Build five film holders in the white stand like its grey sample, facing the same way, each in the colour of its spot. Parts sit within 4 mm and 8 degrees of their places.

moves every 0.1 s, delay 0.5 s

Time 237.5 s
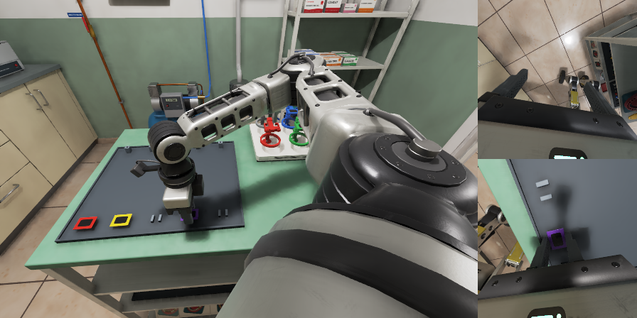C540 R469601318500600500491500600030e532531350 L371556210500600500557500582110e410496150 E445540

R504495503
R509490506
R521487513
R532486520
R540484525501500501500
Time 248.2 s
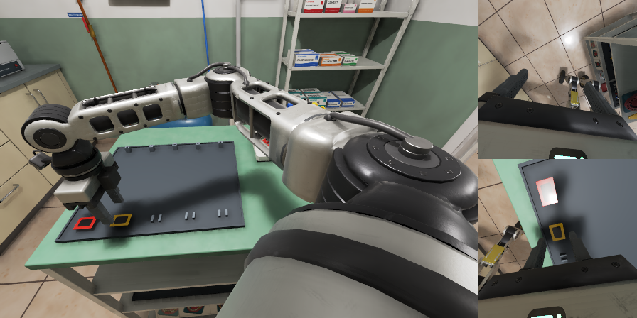C540 R428593314500600500490500599046e494534342 L371556210500600500557500582110e410496150 E445540

R502520500500501500500
R501522500
R500518500
R500511499
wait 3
R500500500500500500460
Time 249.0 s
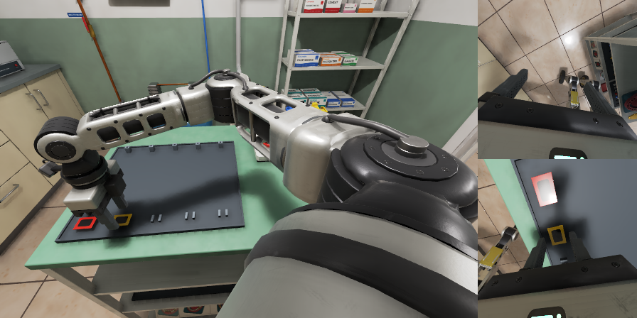C540 R428599314500600500491500600046e495537342 L371556210500600500557500582110e410496150 E445540

R500500500500500500460
R500500500500500500468
hold
R500497500
R500493500
R500489501
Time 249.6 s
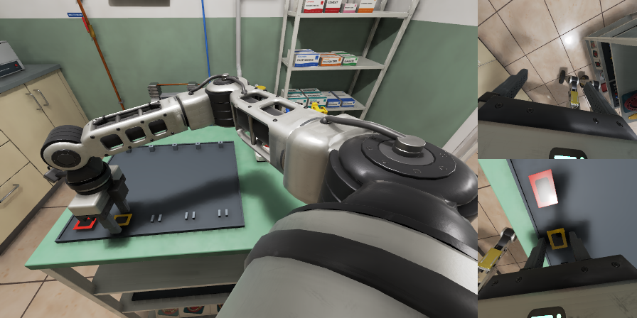C540 R428602314500600500491500600032e495538341 L371556210500600500557500582110e410496150 E445540

R500487501
R500489500
R500494499
hold
hold
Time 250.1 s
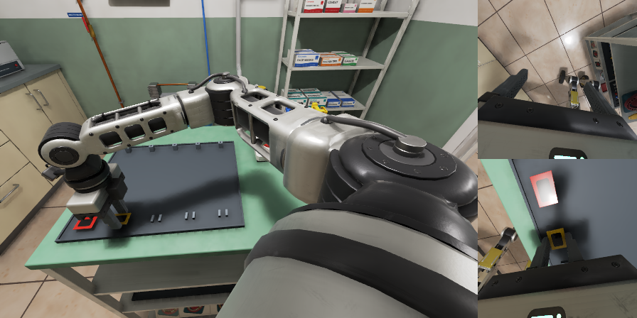C540 R428600314500600500491500600030e495538342 L371556210500600500557500582110e410496150 E445540

hold
R504496503
R509492507
R520490514e521492510
R531489521e533490514
R540488527
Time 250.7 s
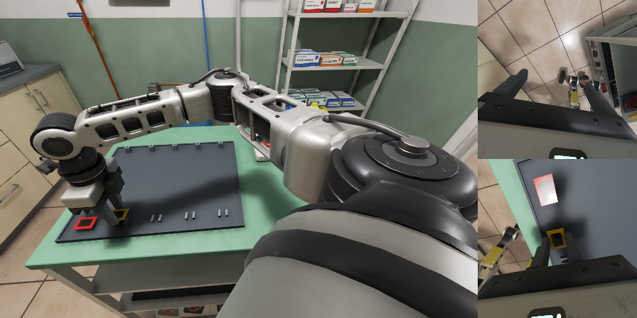C540 R428596314500600500491500600030e495536342 L371556210500600500557500582110e410496150 E445540

R544488529501500500500
R544487530502500500500
R545487530502500500500
R545487531502500500500
R544488531502500500500
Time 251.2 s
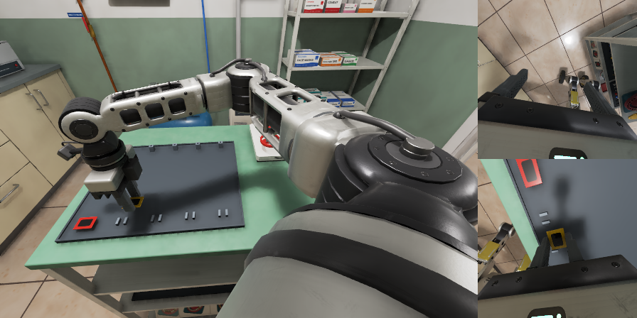C540 R439591322499600500491500600030e504533346 L371556209500600500557500582110e410496150 E445540

R544489531503500500500
R545489531503500501500
R545489531503500501500
R545489531503500500500
R545490531504501500500
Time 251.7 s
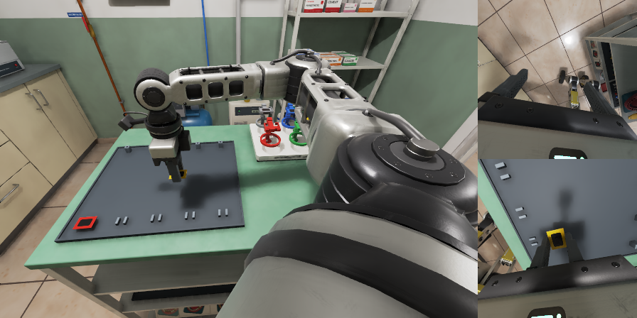C540 R463584338498600503491497599030e532531350 L371556210500600500557500582110e410496150 E445540

R545490531504501501500
R545490531503500501500
R545490532503500501500
R545491532504500500500e526505480
R545492532504500500500e522507481 Le500502500
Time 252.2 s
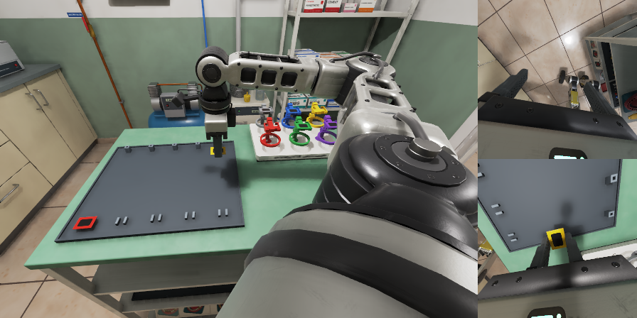C540 R487578355496600509491491599030e559531344 L371556209500600500557500582110e410496150 E445540

R545494531504501501500e518506482
R545496531503501501500
R546497532503500500500
R546498532503500500500
R546498532504500501500
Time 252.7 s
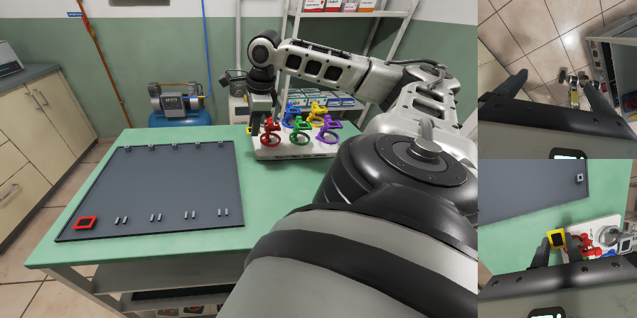C540 R512572373495599515491484598030e577531333 L371556209500600500557500582110e411496150 E445540

R546498531e504503495
R545497531503501500500e500503500
R545498532503501500500e497500504
R545498531e494498507
R543498530502500500500e491498510
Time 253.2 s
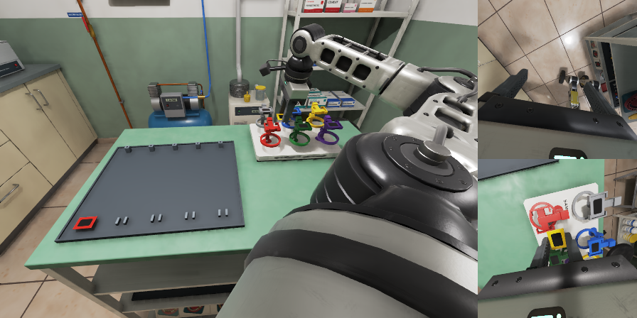C540 R537571390493598520492479597030e585534325 L371556210500600500557500582110e410497149 E445540

R536498526
R528499521
R518502513
R509504507
R503503504501500500500
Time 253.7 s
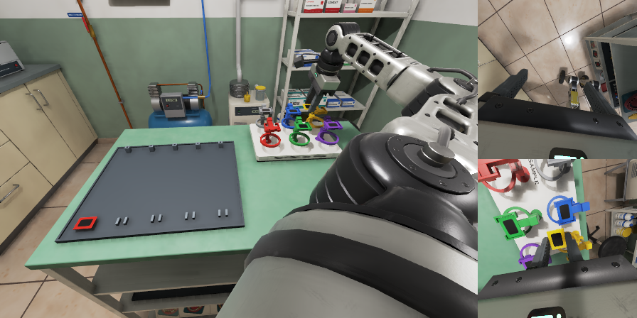C540 R562570407492597524493476597030e585535325 L371556210500600500557500582110e410497149 E445540

hold
hold
hold
hold
hold
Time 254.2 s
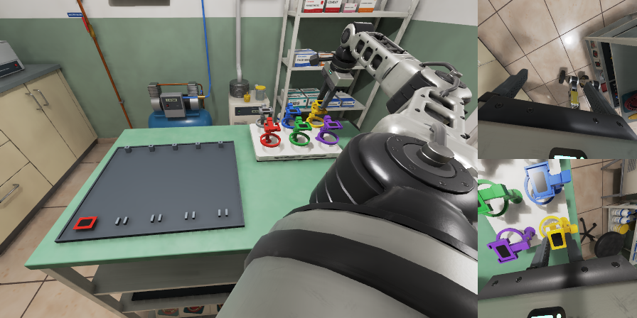C540 R574571415492596525493474596030e580533330 L371556210500600500557500582110e410497149 E445540

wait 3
R499504500
R499508500
R499509500
R499508500
R500506500
R500504500
R502502500
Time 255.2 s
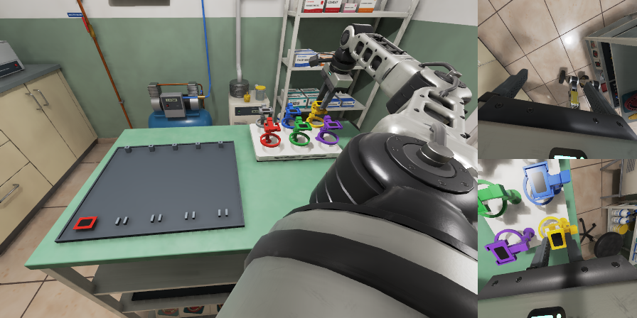C540 R573572415492596526493474596030e580533330 L371556210500600500557500582110e410497150 E445540

R503501500
R502501500500500499500
R500502500500501498500
R500502499
R501501497
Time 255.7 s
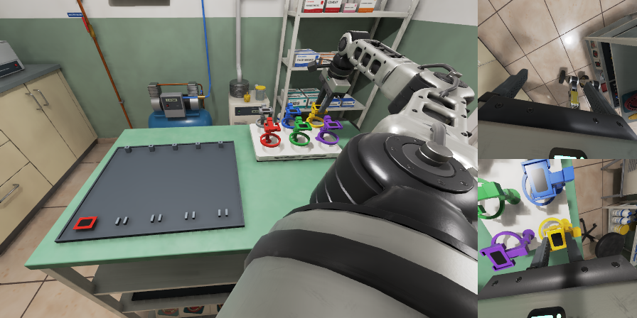C540 R573576415492596526493474596030e581533330 L371556210500600500557500582110e410497149 E445540

R501500497499500500500
R500500499498500500500
R500501501495500499500
R500502501493500497500
R499502501492500497500
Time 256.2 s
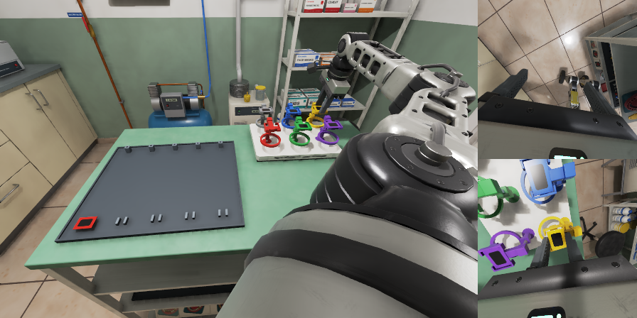C540 R574576415494596526493474596030e581533330 L371556210500600500557500582110e410497149 E445540

R499501500493500498500
R500500500496500499500
R501500500498500500500
hold
hold
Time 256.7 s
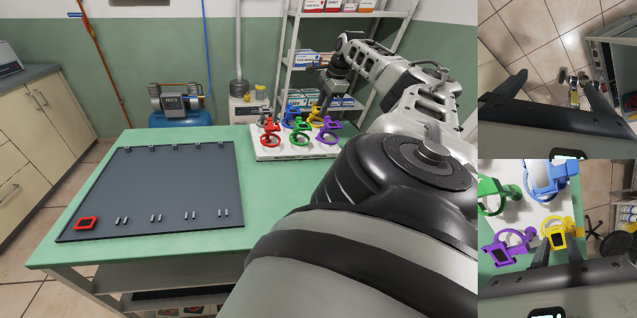C540 R574577415496598518493482598030e578532332 L371556210500600500557500582110e410497149 E445540

hold
R500500500500500500516
hold
hold
hold
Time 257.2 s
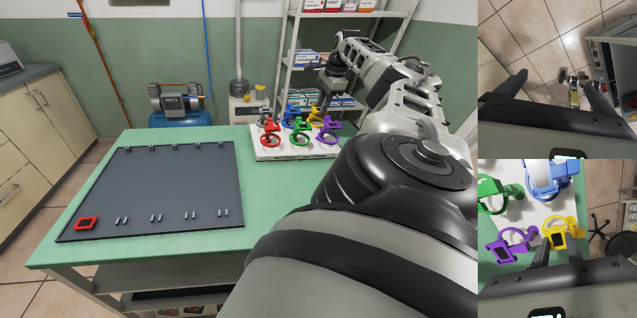C540 R574577415497599512493488599030e573531337 L371556210500600500557500582110e410497149 E445540

R500496500
R500490499
R494487495
R486490491
R475494485
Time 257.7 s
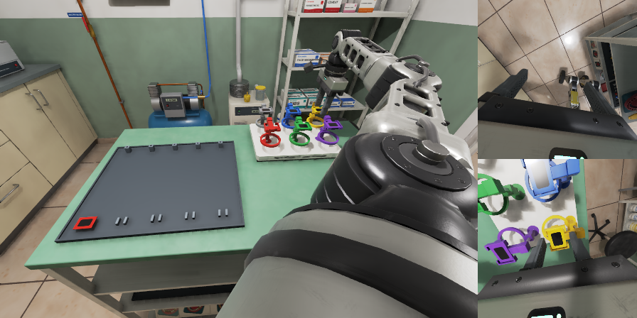C540 R574577415497599512493488599046e573531337 L371556210500600500557500582110e410497150 E445540

R464497478
R457499473499500500500
R454500472
R454500472e504503495
R453500472498500501500e501503499
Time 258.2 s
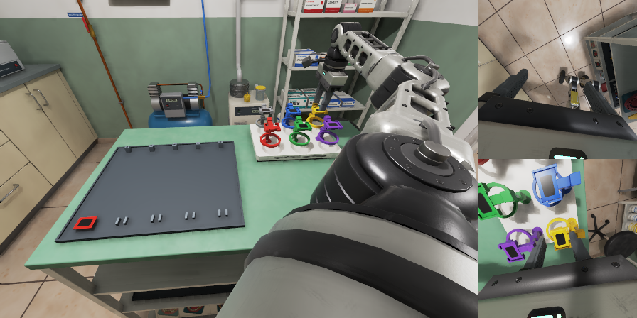C540 R570572412497599512493488599046e575532335 L371556210500600500557500582110e410497150 E445540

R453500472e498502501
R454500472498499500500
R454500472
R453501472
R453502472498500500500
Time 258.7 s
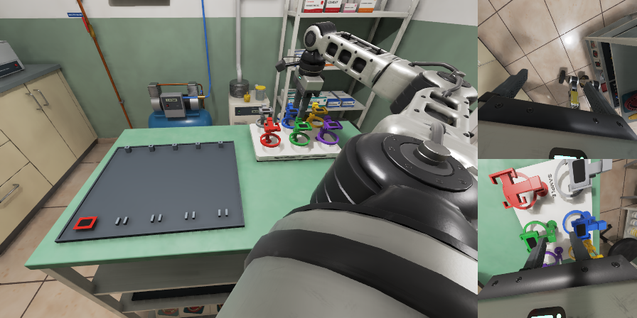C540 R546572397497599512493488599046e581533329 L371556210500600500557500582110e410496150 E445540

R454503472
R454504473498500500500
R454504473
R454503472498499500500
R455503472
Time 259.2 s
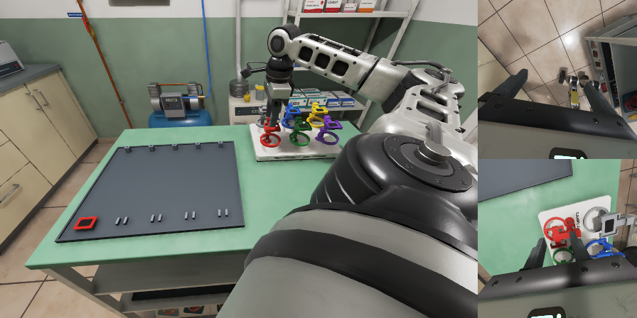C540 R521572382497599510492490599046e578533332 L371556210500600500557500582110e410497150 E445540

R455504472
R454505472498500500500e464495515
R455505473e460495514
R455505473e458496512
R455506473499500500500e457498510
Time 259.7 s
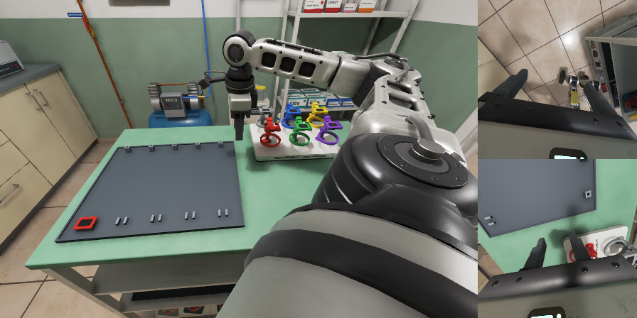C540 R496574367498600507491493599046e567531340 L371556210500600500557500582110e410497150 E445540

R455506473498499500500e455497507
R455507473e455498504
R454507473499500500500e454499501
R455507472499500500500
R455508472499500500500
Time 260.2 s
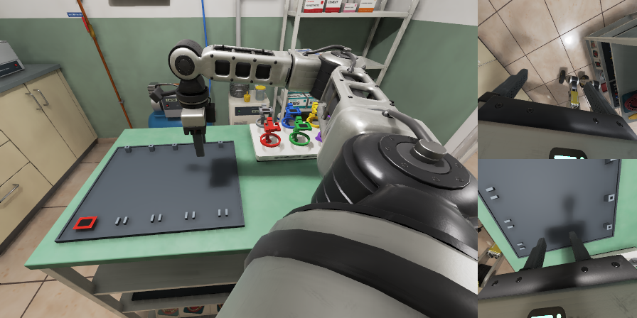C540 R471577351499600505491495600046e546529348 L371556209500600500557500582110e410497149 E445540

R455508473499500501500
R455508473
R455508473499500500500e453501483
R455509473499499500500e455501480
R456509474
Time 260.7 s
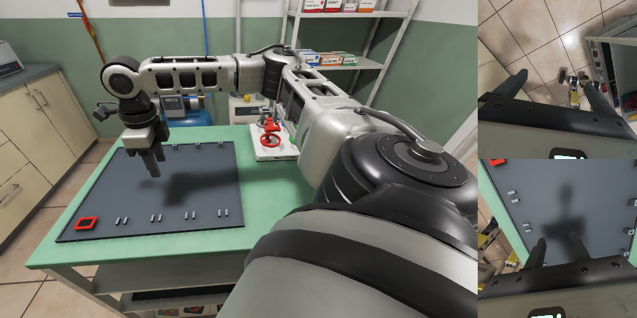C540 R447581336500600502491498600046e520528350 L371556210500600500557500582110e410496150 E445540

R459509475
R465508479
R473508484
R483511490
R492513496
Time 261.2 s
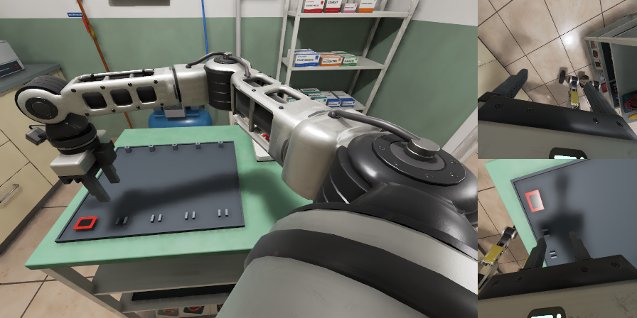C540 R422585321500600500490500600046e494530342 L371556210500600500557500582110e410497150 E445540

R498510500
R500505501
hold
hold
hold
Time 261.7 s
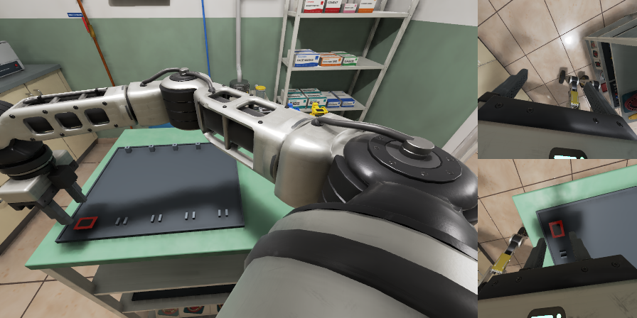C540 R408591312500600500490500600046e478533330 L371557210500600500557500582110e410497150 E445540

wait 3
R501510500499500499500
R502520499
R501523499
R500518499e500505499
R500510500
hold
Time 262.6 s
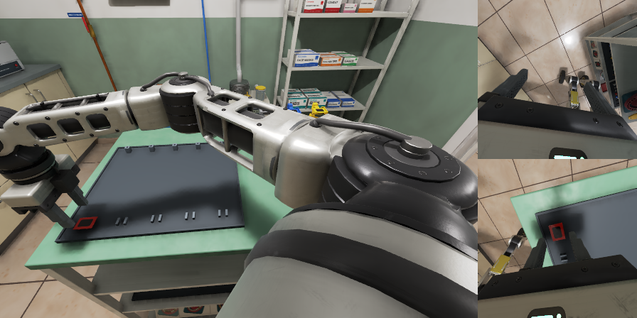C540 R407593312499600501490499600046e478534329 L371557210500600500557500582110e410497150 E445540

hold
hold
R500500500500500500460
R500500500500500500460
R500500500500500500460
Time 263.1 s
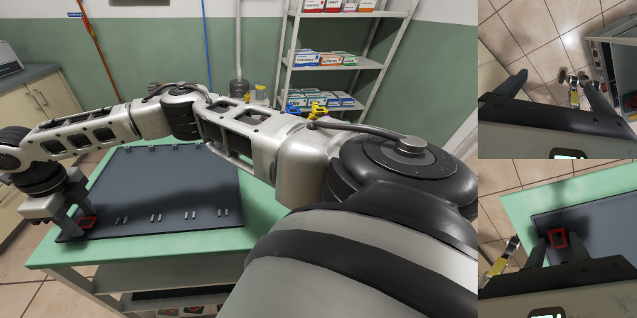C540 R408602312500600500490500600046e477538329 L371556209500600500557500582110e410496149 E445540

R500500500500500500490
R500499500500500500490
R500496500500500500490
R500491500
R500488500
R500487500
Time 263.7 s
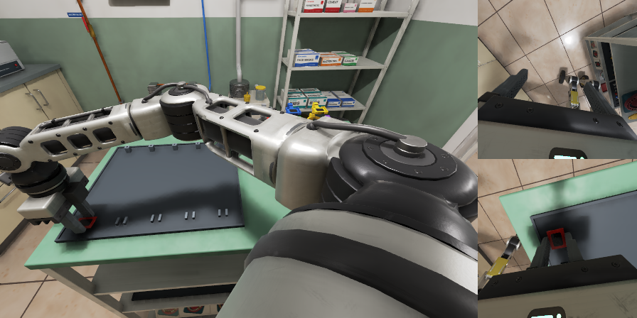C540 R408602312500600500490500600030e477538329 L371556210500600500557500582110e410496150 E445540

R500492500
R500497500
hold
hold
R504495503
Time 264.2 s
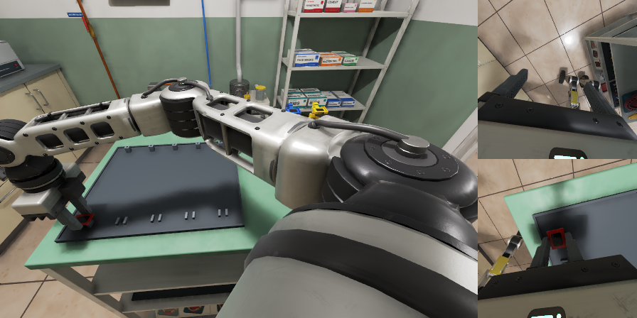C540 R408598312500600500490500600030e478536329 L371556210500600500557500582110e410496150 E445540

R509491506
R521488512
R532487518
R540486524501500501500
R544485526e544489526 Le500500500
R546484527502501500500
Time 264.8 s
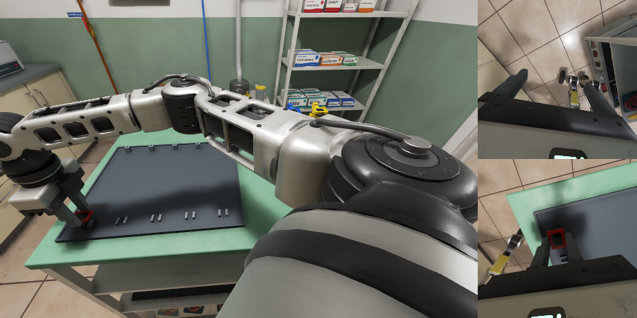C540 R409595313500600500490500600030e478535330 L371556210500600500557500582110e410496150 E445540

R546484527503500500500
R546485527503500500500
R546486528503500500500
R545487528504500501500
R546488528504500501500
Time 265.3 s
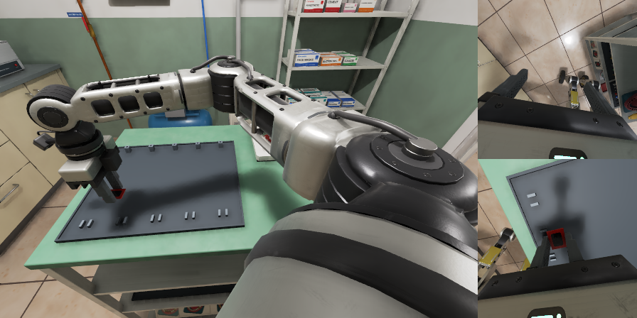C540 R428587324498600502490498600030e496531342 L371556210500600500557500582110e410497149 E445540

R546488528504500501500e552497500
R546489528504500501500e551498496
R546490528504501501500e550501492
R547492528504501500500e550502488
R547492528504500500500
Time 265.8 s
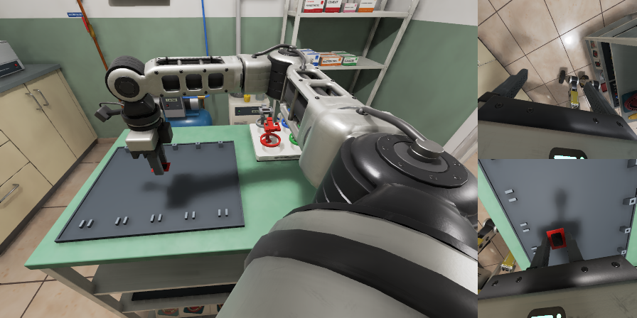C540 R453579339496600508491491599030e523528350 L371556210500600500557500582110e410497149 E445540

R546492528504500501500
R546493529504500501500
R547495528504500501500
R547496528504501501500
R547496528504501501500
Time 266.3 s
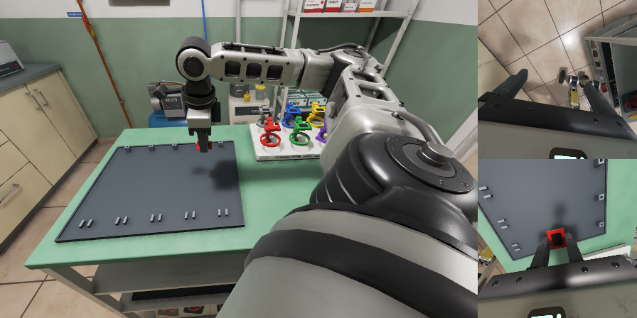C540 R479574355494599516492484598030e551528347 L371556209500600500557500582110e410496149 E445540

R546496528
R544498526502500500500
R538498522
R531499518501501500500
R520502512
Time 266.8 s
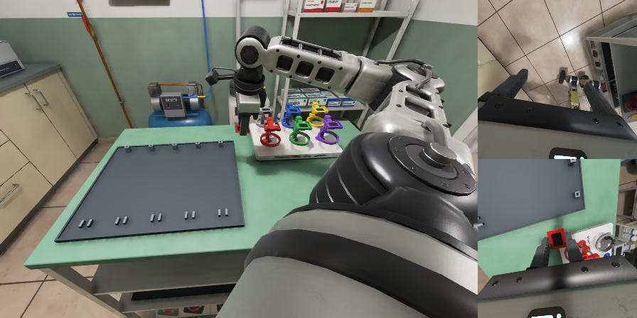C540 R504570370491597523493477597030e574532336 L371556210500600500557500582110e410496150 E445540

R510504506
R504503502
R501501501
hold
hold
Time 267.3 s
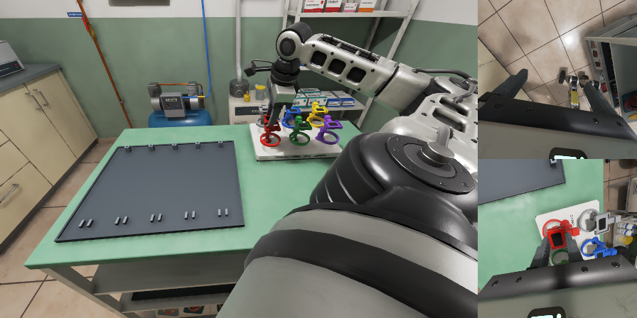C540 R525569383491596525494474596030e584534326 L371556210500600500557500582110e410496150 E445540

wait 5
R499505501501499501500
R498509501
R498510501
R499509500
R500507500
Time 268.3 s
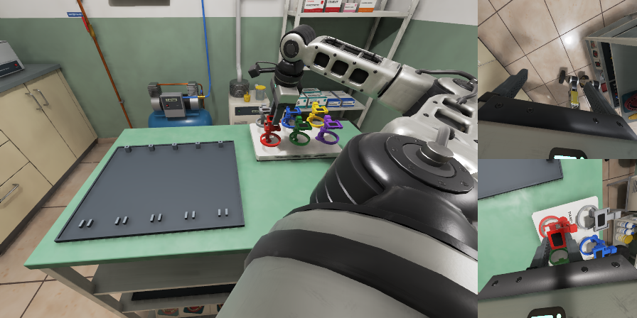C540 R526570384491596525494474596030e585535325 L371556210500600500557500582110e410496150 E445540

R500505500
R501502501
R503501500
R502501500
R501502500500500499500
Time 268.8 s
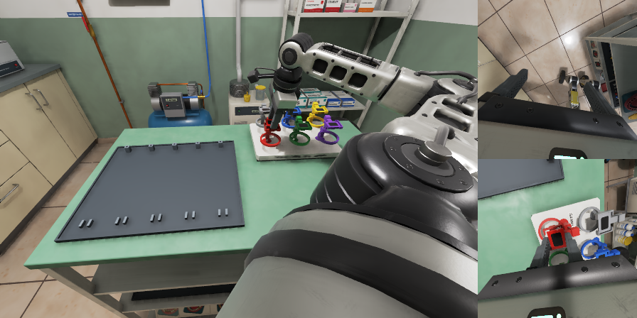C540 R525574384490596526493473596030e586534325 L371556210500600500557500582110e410496149 E445540

R500502499
R500501497500500499500
R500500497499500499500
R500500499498500499500
R500501501495500499500
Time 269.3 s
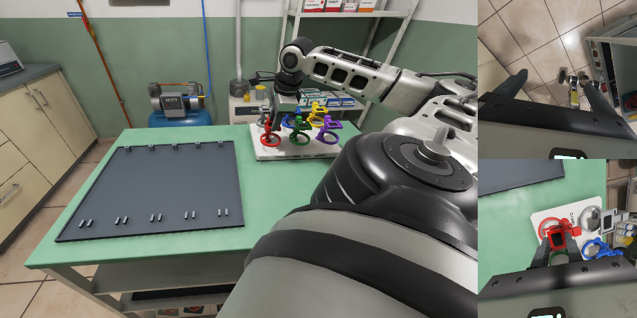C540 R526576384490596526493473596030e586534324 L371556210500600500557500582110e410496150 E445540

R500502501493500498500
R500502500493500497500
R499501500493500498500
R499500501495500498500
R499500501
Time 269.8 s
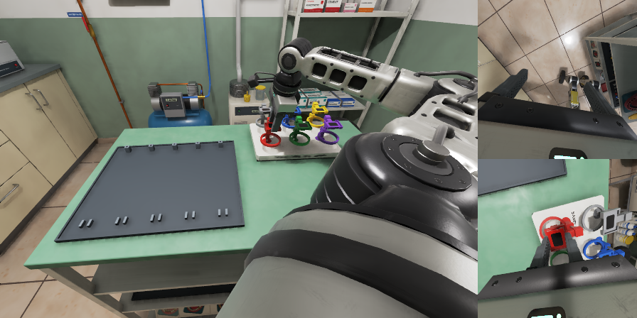C540 R526576383492596525492474596030e586534324 L371556210500600500557500582110e410496150 E445540

hold
hold
hold
R500500500500501500516
hold
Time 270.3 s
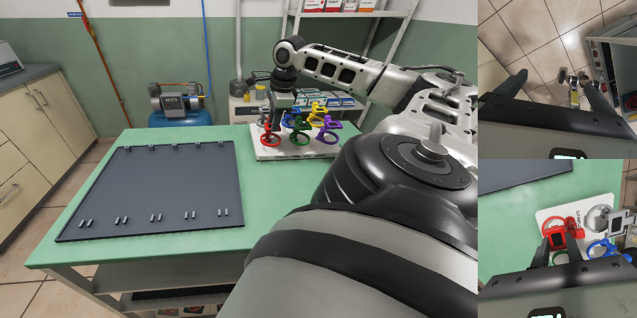C540 R526577384496599513492487599030e582533329 L371556210500600500557500582110e410496149 E445540

hold
hold
R500496500
R500488498
R502478495500502501500
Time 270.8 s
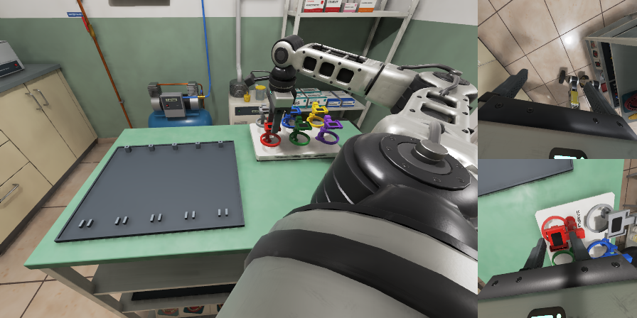C540 R526577384496599513492487599046e581533329 L371556210500600500557500582110e410496150 E445540

R504470490499505503500
R505468486499510504500e504505495
R506471484499513505500e504508495
R506476485499515506500e504505495
R505480486499516506500e507500493
R504481487499515506500e508498492
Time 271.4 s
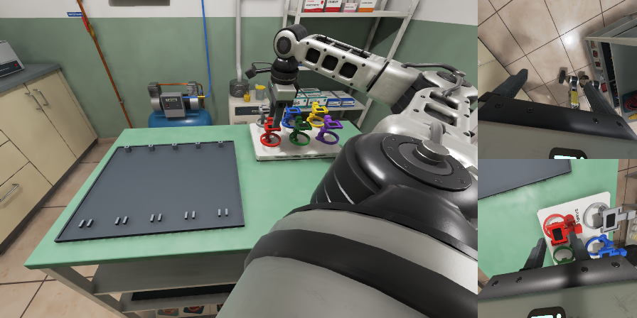C540 R526570382495599513495487599046e582533329 L371556210500600500557500582110e410496149 E445540

R504482488499515506500e506497493
R504483489499515507500e508496491
R504485490499515507500e510494489
R504486490500515507500e509494489
R504485490501515507500e509496488
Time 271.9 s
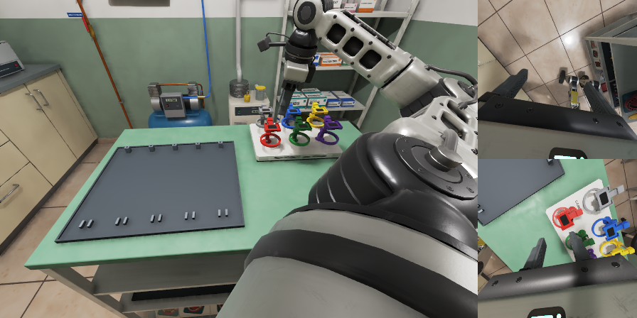C540 R529556374488598514522489597046e585535326 L371556209500600500557500582110e410496149 E445540

R504485490501515506500e510495488
R504486490501515506500e509493486 Le500499500
R504487490502515506500e509491484
R505486490503515506500e510491482
R506485490503515506500e510491481
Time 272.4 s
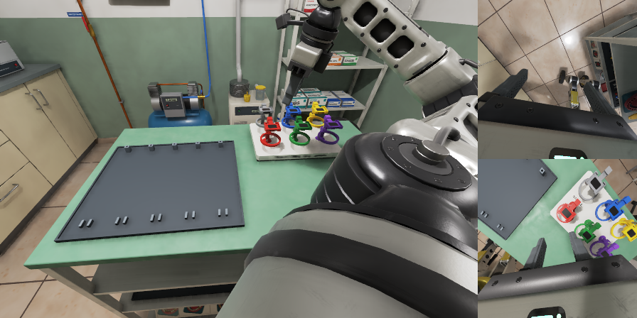C540 R532547368480596518550494587046e589533320 L371556209500600500557500582110e410496150 E445540

R506485490503515506500e510489479
R506485488504515505500e508487479
R507483487505515504500e508488478
R507484487504513503500e507493482
R506488489503510502500e503498491
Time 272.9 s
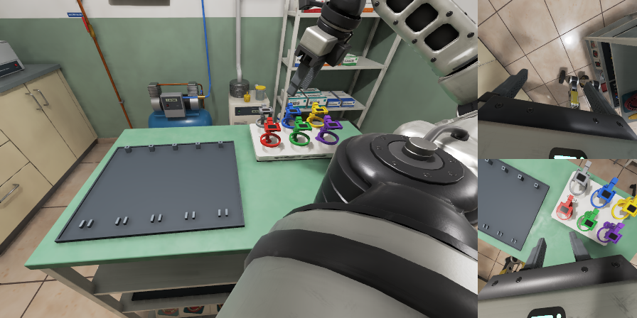C540 R534540363476593528573498569046e594529312 L371556210500600500557500582110e410496150 E445540

R504492493502506501500e502500495
hold
hold
hold
hold
